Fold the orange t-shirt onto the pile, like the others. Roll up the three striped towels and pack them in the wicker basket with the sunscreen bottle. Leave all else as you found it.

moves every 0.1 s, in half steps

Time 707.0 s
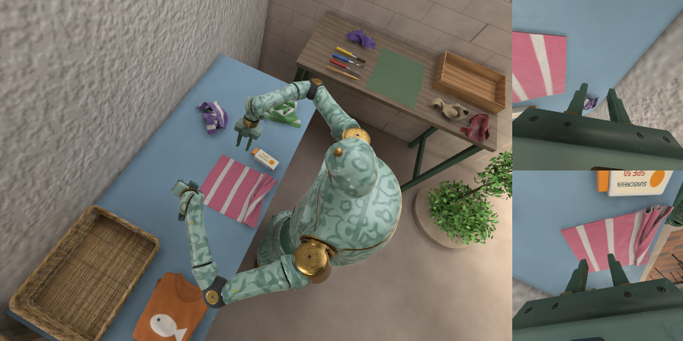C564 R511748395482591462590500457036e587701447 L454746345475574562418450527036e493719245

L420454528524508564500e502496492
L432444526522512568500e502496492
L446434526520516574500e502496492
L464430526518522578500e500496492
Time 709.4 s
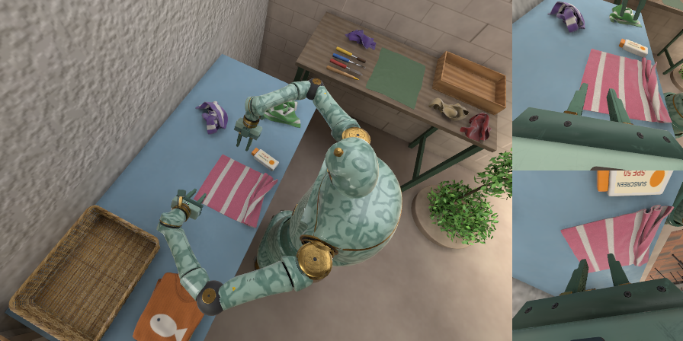C564 R511748395482591462590500457036e587700447 L468754339535557574590500457036e490706242

L500500498
hold
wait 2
R500500500500500502500
R494500502500500504500
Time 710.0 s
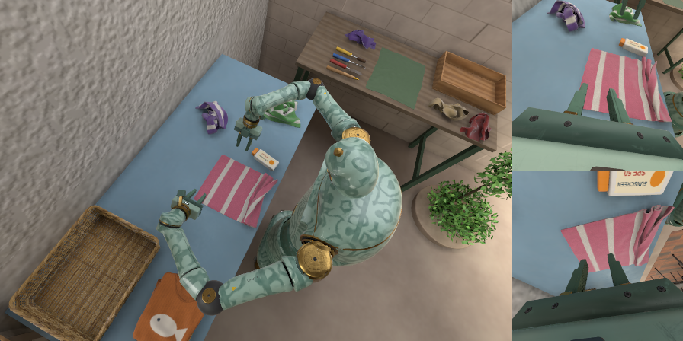C564 R511748395481591462590501457036e587701447 L468754339535557574590500457036e490705242

R484500506502500508500
R474500512506502514500e500498500
R464500518508504520500e500496500
R456498522510502526500
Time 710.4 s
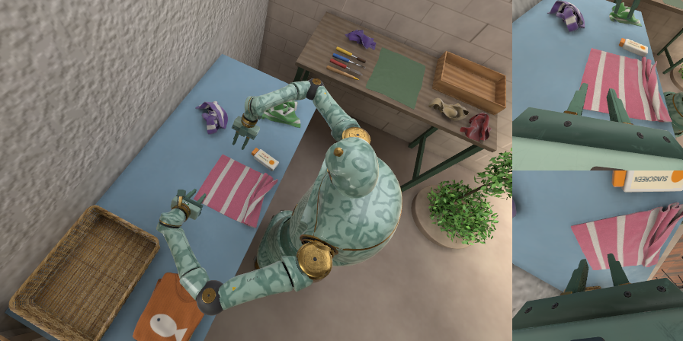C564 R506749397474590465589509456036e587701447 L468754339535557574590500457036e490705242

R446496526512502530500e500502500
R438490530516500536500e498498500
R432482534520498542500
R428474536522496546500e502504500
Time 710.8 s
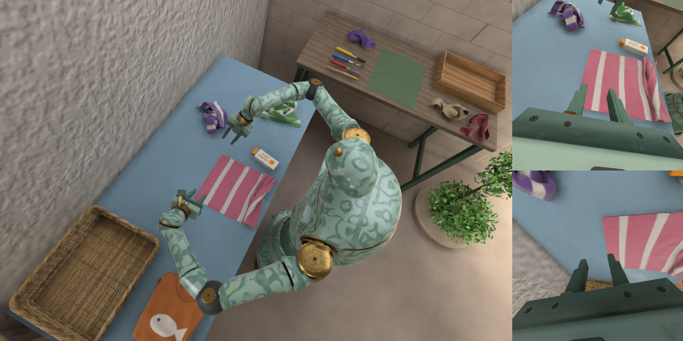C564 R492747404449583476583539459036e586702447 L468754339535557574590500457036e490705242

R426464538524492552500e500500500
R426454538530488556500e504500502
R430446536536484558500e502504500
R436438530540480560500e502504500
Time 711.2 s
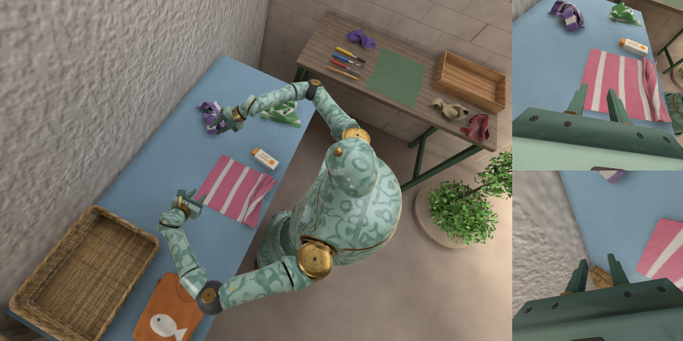C564 R475738412422561486562575479036e586701447 L468754339535557574590500457036e490705242

R446434522544474560500e502506500
R458432510550470558500e502508500
R470434496554466558500e502508500
R484444482556460556500e502508500
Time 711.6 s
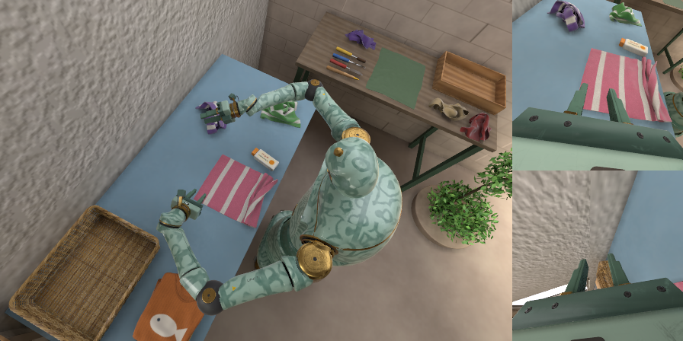C564 R466725415407532484529594516036e587702447 L468754339535557574590500457036e490705242

R496458470560458550500
R510472460562456546500
R522490454562454540500
R532512454562452534500e502508500
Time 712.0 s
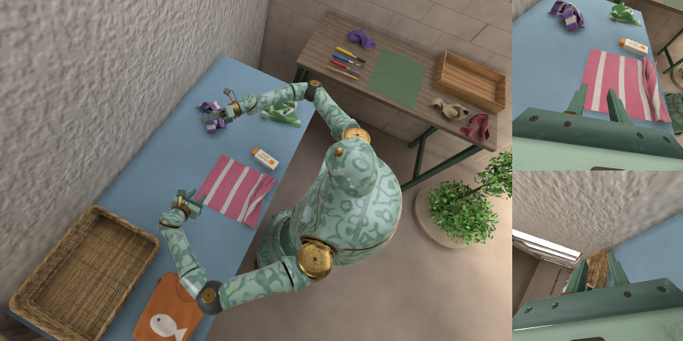C564 R467717406410509458478574563036e587703447 L468754339535557574590500457036e490705242

R540528456560450530500
R546546460558450524500
R550556468554454518500e500504500
R552562478550456512500e502504500
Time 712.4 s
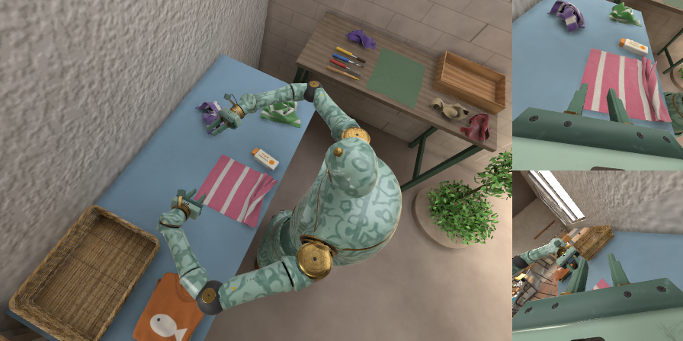C564 R476727398427517434441535573036e587704447 L468754339535557574590500457036e490706242

R554568488548458506500e500504500
R554568496544460504500e502502500
R552564504538464500500e496502498
R546558508534468498500e498500498
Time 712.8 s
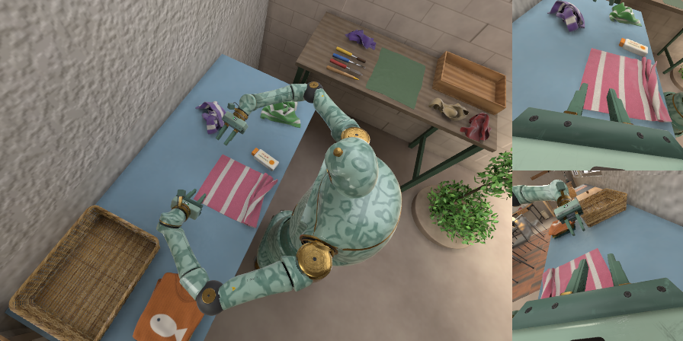C564 R488742397448539424420509560036e588705447 L468754339535557574590500457036e490705242

R542552510530472498500e500500500
R536544514524478496500e498500500
R526532514518484496500e498498500
R520522510514488496500e498500498
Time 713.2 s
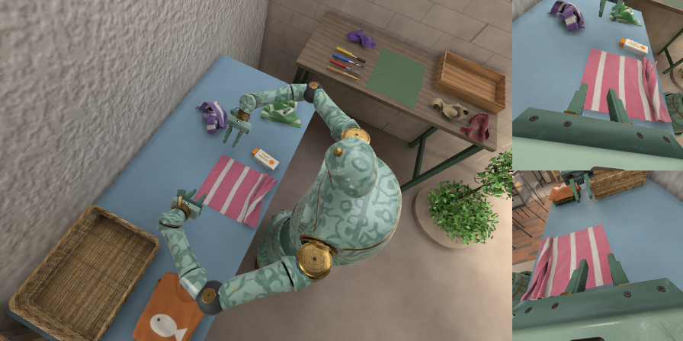C564 R495752400461554425411501546036e588705447 L468754339535557574590500457036e490706242

R514512504508492498500e496502498
R506504502
hold
hold
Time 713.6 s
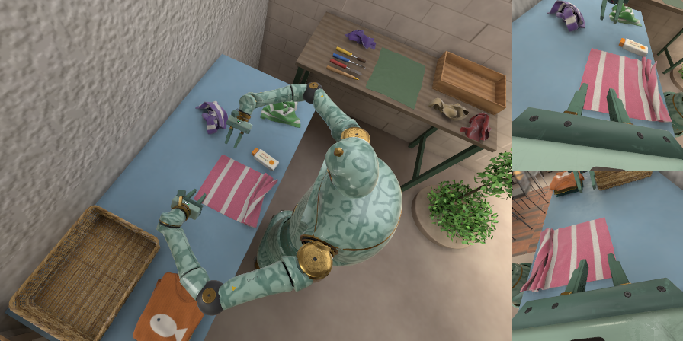C564 R497754400465557426410500543036e587706446 L468754339535557574590500457036e490705242

R492528494498500500500 L498528506502500500500
R484556490496500502500 L496556514506500498500
R480568488494500502500 L494568518508500496500
R482566490492500504500 L494566518506500496500
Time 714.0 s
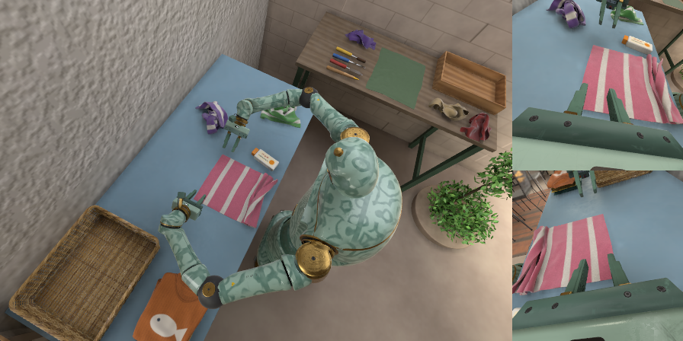C564 R495762399464555425410500543036e583712443 L467762341536555576590500457036e490712247

R482566490492500504500 L494566516506500498500
R484564492494500504500 L494564514506500498500
R490550494 L496550508504498498500
R496534498 L500534504
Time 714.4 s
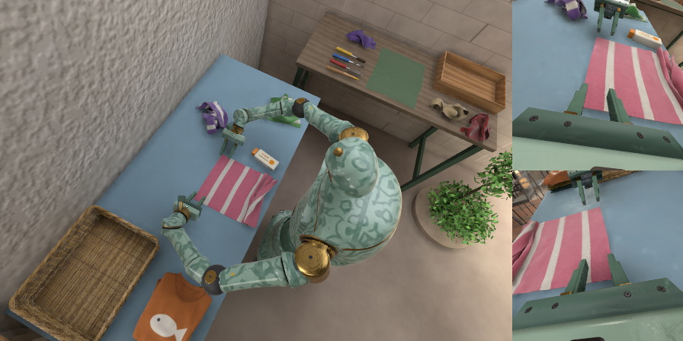C564 R491777397464550421409500542036e578722437 L466778345538550578590499457036e492722255

R500528498 L502528500
R502526498 L502526500
R502516500 L500516500
hold
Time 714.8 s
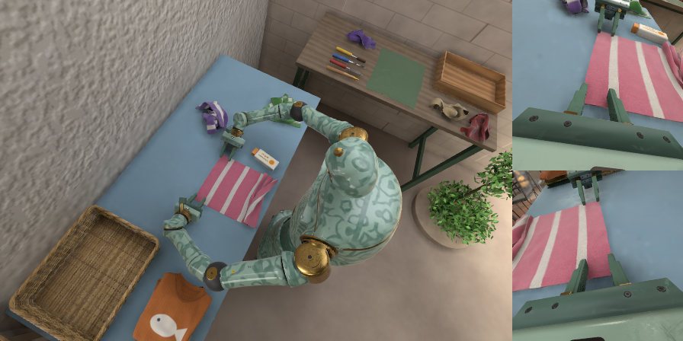C564 R491783397463550422409500542036e577725435 L466783345537550578590500457036e493725257

hold
hold
R500504500 L500504498
R500506500 L500506498
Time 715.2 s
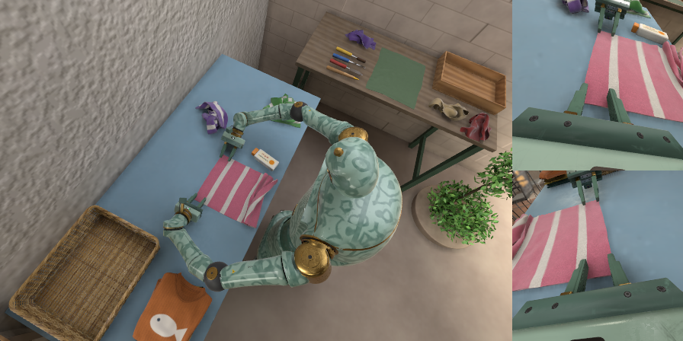C564 R491783397463550422409500543036e577725434 L466783345537550578590500457036e493725257

R500504500
hold
L500502500
hold
R500502500502500500493 L502502500500500500494
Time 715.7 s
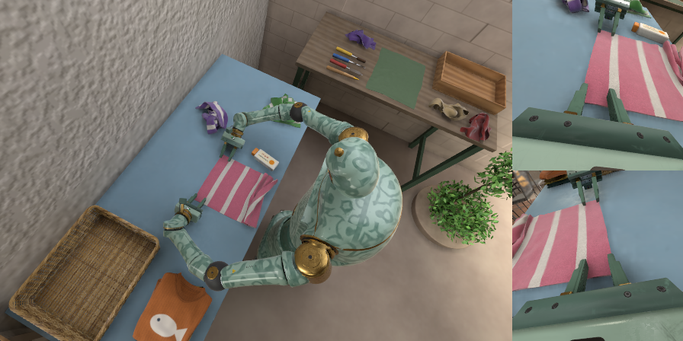C564 R491783397463550421409500542036e577725434 L466784345537550578590500457036e493725257

hold
R502502500500500498490 L500502500
R502502500500500498497 L500502500498500500495
hold
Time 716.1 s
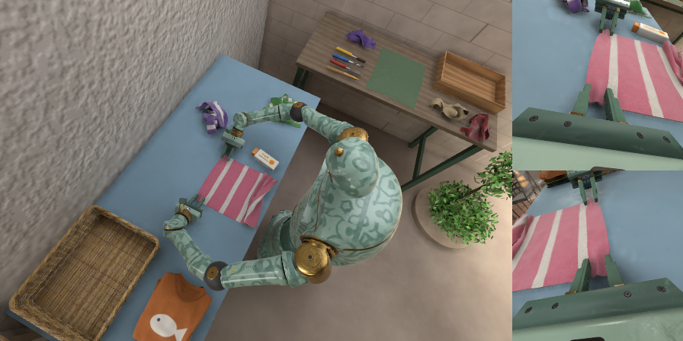C564 R491783397463550421409501542026e577725434 L466784345537550578590499457026e493725257

L500502500500500502500
R500502500502502500495 L500502500500500502496
hold
R502504500500500500500
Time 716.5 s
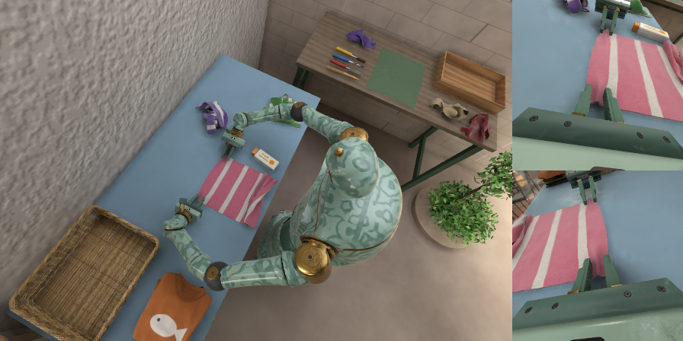C564 R491783397463550422410500543021e577725434 L466784345537550578590500457022e493725257

hold
hold
hold
R500502500502500500495 L500502500500500500495
hold
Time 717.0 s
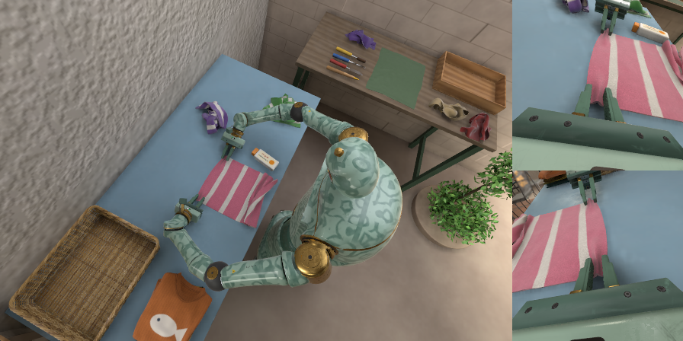C564 R491783397463550422410500543017e577725434 L466784345537550579590500457022e493725257

L500502500498500500495
R502502500500500498500
R502502500500500498495 L500502500500500500495
hold
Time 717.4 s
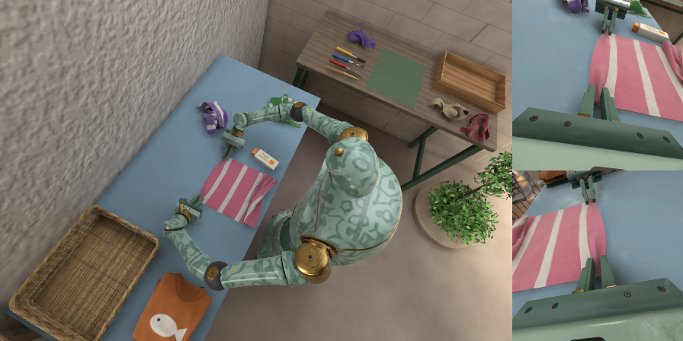C564 R491783397463550422410500543012e577725434 L466784345537550579590500457013e493725258

hold
hold
R500502500500500500497 L502502500498500502497
L500502498498500502505
hold
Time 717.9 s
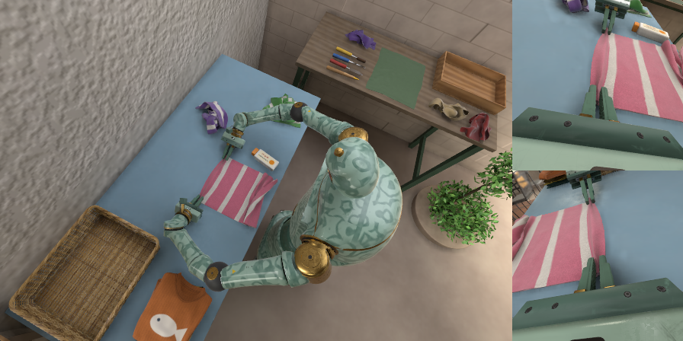C564 R491783397463550422410500543009e577725434 L466784345537550578590500457008e493725257

R500502500502500500500 L500502500
L500502500500500500500
R500502500500500500497 L500502500500500500505
hold
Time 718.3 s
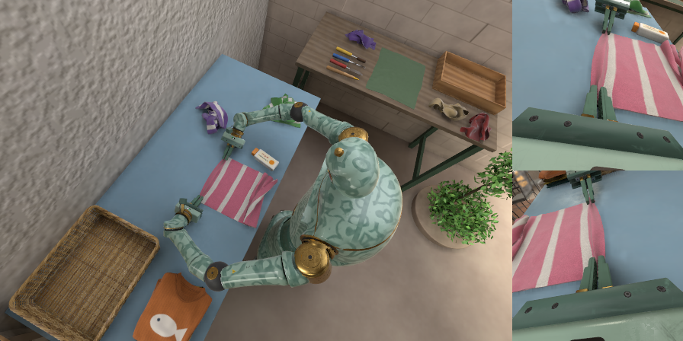C564 R491783397463550422410500543005e577725434 L466784345537550578590500457005e493725257

R500502500502500500503 L500502500498500500509
hold
R500502500500500500495 L500502500500500500490
hold
